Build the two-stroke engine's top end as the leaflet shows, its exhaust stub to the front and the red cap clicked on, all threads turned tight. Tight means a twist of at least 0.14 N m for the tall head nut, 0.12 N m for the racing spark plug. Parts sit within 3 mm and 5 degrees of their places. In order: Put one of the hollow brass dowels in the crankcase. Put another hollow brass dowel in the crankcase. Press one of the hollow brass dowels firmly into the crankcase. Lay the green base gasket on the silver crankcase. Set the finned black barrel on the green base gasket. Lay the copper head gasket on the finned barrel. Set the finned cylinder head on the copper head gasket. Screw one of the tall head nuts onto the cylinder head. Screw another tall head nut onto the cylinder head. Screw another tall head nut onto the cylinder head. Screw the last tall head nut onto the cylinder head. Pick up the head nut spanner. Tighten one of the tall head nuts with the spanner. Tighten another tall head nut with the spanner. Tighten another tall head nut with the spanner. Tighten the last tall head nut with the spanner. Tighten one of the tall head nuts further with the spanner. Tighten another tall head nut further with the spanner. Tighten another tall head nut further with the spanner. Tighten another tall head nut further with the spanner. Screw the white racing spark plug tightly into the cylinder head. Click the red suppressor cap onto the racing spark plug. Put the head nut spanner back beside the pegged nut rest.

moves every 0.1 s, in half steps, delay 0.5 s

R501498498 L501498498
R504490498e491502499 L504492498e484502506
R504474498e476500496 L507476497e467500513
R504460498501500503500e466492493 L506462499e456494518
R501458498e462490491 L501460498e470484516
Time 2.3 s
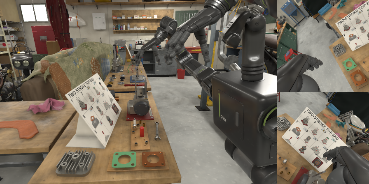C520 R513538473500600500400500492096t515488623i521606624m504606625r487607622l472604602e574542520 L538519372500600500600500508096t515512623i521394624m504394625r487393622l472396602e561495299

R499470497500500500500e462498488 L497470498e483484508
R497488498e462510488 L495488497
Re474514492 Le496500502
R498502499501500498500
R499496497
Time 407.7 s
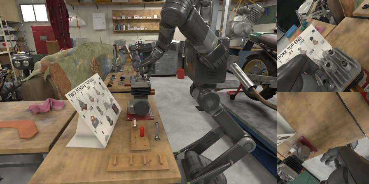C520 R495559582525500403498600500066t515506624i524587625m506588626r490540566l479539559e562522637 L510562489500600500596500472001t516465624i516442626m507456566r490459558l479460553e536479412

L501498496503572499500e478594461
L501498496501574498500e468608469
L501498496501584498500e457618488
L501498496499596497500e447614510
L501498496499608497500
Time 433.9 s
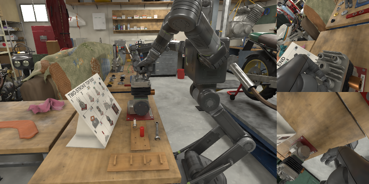C520 R495559582525500403498600500066t515506624i524587625m506588626r490540566l479539559e563523637 L510563489500600499574500433000t516461623i516445625m506456566r490459558l480461553e541485400

L502500497499598497500e447604517
L503500495499610497500t501488496r500499499l499499500
L503502495499620497500
L502500497501624498500e432528585
L502500497500626500500
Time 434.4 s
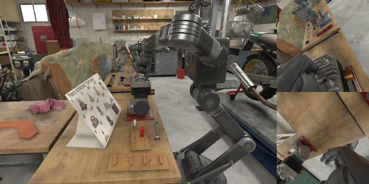C520 R495559582525500403498600500066t515506624i524587625m506588626r490540566l479539559e563523637 L510562489499600500523500403000t516463623i516443626m506456563r490458556l479459551e538502392

L502500497498626499500e442502599
L503502495498628499500e449492603
L502500497498628499500
L502500497499628502500e470462596
L502500497499626502500e486426592
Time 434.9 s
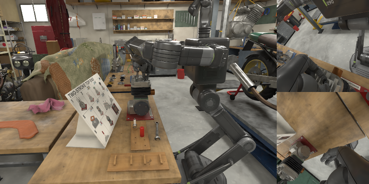C520 R495559582525500403498600500066t515506624i524587625m506588626r490540566l479539559e563523637 L510562489499600501438500422000t515464624i516442626m506455563r490457556l478458551e525519402

L502498497498618503500e500400582
L501500496497580501500e504430558
hold
hold
L499500494500500500500
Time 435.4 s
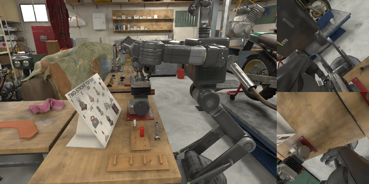C520 R495560582525500403498600500066t515506624i524587625m506588626r490540566l479539559e563523637 L510563489500600502401500513001t515464624i516442626m506455563r490457556l478458551e514518424

Lt498487495
L501500496t499493498i501509497
Lt501500500i500500501
Lt501501500i500499500
Lt501501500i500499499
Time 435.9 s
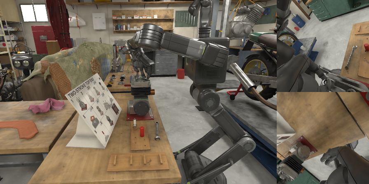C520 R496559582525500403498600500066t515506624i524587625m506588626r490540566l479539559e563523637 L510563489500600501423500564001t517465624i516442626m506455563r490457556l478458551e514504435

Lt500502500i500498499
Lt500504500i499495500m500500501r500501501l500500501
Lt499505500i499494500m500501505r500501502l500500503
Lt499503500i500496499m500501504r500502506l501502505
Lt499500500i500499499m500502505r500501504l501503504
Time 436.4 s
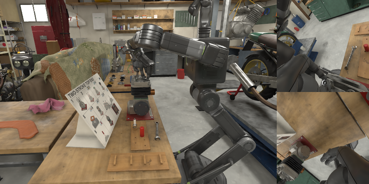C520 R495559582525500403498600500066t515506624i524587625m506588626r490540566l479539559e563523637 L510563489500600500424500564004t517467624i515441627m506455563r490457556l478458551e514504435

Lt499499500m500502504r500503504l501502503
Lm500501504r500502504l501501503
Lt499500500l500500502
L501490498500494500500m500499502l500500502e503488502
L501476498500484500500r500499502e512464501
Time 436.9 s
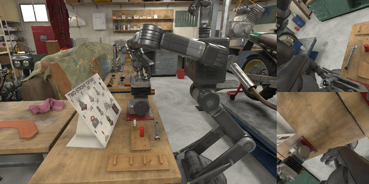C520 R495559582525500403498600500066t515506624i524587625m506588626r490540566l479539559e563523637 L510563489500600500423500564011t516471624i515436626m507456567r490458558l478459554e514504435

L503468499502460501500m500499502e516458491
L502472501502432501500e515472474
L502482501500410500500e511500452
L500484500500400500500e512506443
L500486500501402498500e519500438
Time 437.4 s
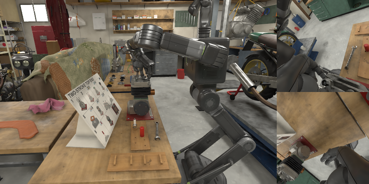C520 R495560582525500403498600500066t515506624i524587625m506588626r490540566l479539559e563523637 L510563489500600500423500563009t515471624i515435625m507458572r490461564l479461559e514504435

L500486500501410498500e523496438
L502488501501430498500e518504449
L503492499500462500500
hold
hold
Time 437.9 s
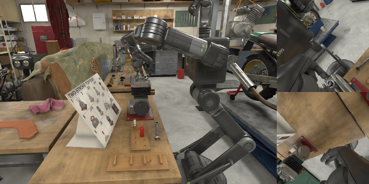C520 R495559582525500403498600500066t515506624i524587625m506588626r490540566l479539559e563523637 L510557489500600500401500513010t515471624i515435625m507457574r490460566l479461559e517499428

hold
hold
hold
hold
hold
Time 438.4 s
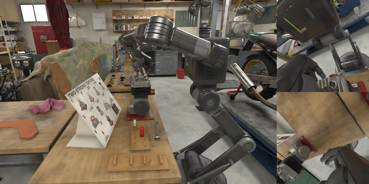C520 R496559582525500403498600500066t515506624i524587625m506588626r490540566l479539559e563523637 L510555490500600500406500466010t515471624i515435625m507457574r490460566l479461559e521499418

L502500497
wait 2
L504498498
hold
Lt500505501i500494501m499500504
Lt500517503i501481503m499497521
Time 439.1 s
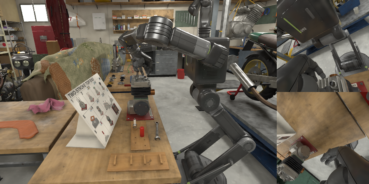C520 R495559582525500403498600500066t515506624i524587625m506588626r490540566l479539559e563523637 L510555490500600500406500467010t515471624i515435625m507457574r490460566l479461559e521499418

Lt500531501i504469501m498475542
Lt500534497i506468497m499451544
Lt500524496i506479496m500450527
Li505490498m502464507
Lt500505499m502480500
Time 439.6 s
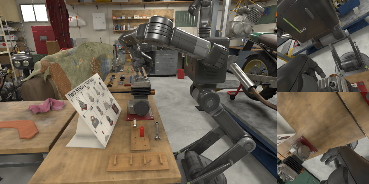C520 R495559582525500403498600500066t515506624i524587625m506588626r490540566l479539559e563523637 L510555490500600500406500467014t515474625i515431626m506457577r490460566l479461559e521499418

hold
hold
L501498498500496500500t500497501i500505501m500503500
L501500498500494500500t500492501i500511501m500510500
L502502497500492500500t500489501i500514500m500512500
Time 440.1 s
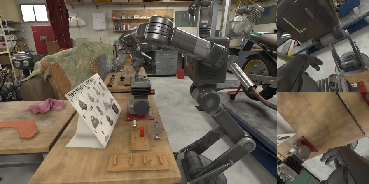C520 R495559582525500403498600500066t515506624i524587625m506588626r490540566l479539559e563523637 L510555490500600500406500467096t515511623i523394624m506400626r490460566l479461559e521499418

L502502497502492501500t500488501i500511500m500512500
L501502498502492501500t500488500i500511500m500512500
L501500498500492500500t500489500i500513500m500512500
L501500498500494500500t500489500i500512500m500512500
L502500497500494500500t500489500i500512500m500512500
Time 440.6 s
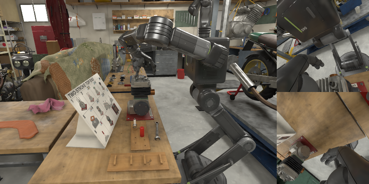C520 R495560582525500403498600500066t515506624i524587625m506588626r490540566l479539559e563523637 L510556490500600500407500465089t515506624i524404626m507401625r490460566l479461559e521499418

L501502498500492500500t500490500i500512500m500512500
L502502497500492500500t500491500i500507500m500512500
L501502498500492500500t500490500i500505500m500506500
L504500498500492500500t500497500i500501500m500501500
L503500499500492500500t501486497i499510498m500508497r500500499l500500499
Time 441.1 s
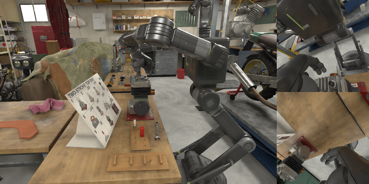C520 R495559582525500403498600500066t515506624i524587625m506588626r490540566l479539559e563523637 L510556490500600500409500459052t515489625i524423625m506420626r490460566l479461559e521499416

L501500498502494501500t500498500i500502500m500502500r500500501l500500501
L501502498502494501500t501492498i500503499m500504499r499500500l501500500
L502502497500492500500t502479493i499509497m499510497r500499498l500499498
L502502497500492500500t500501501i500497501m500499501r500500501l500499500
L501500498500492500500m500495502r500500501l500500501
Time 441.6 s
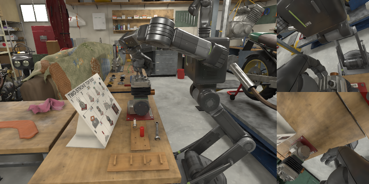C520 R495559582525500403498600500066t515506624i524587625m506588626r490540566l479539559e563523637 L510557490500600500412500453028t515476625i524433625m506432625r490460566l479461559e522500415

L501500498500492500500i501493502
L501500498500492500500
L501502498500494500500t500502500
L501502498500494500500e505492496
L504504498
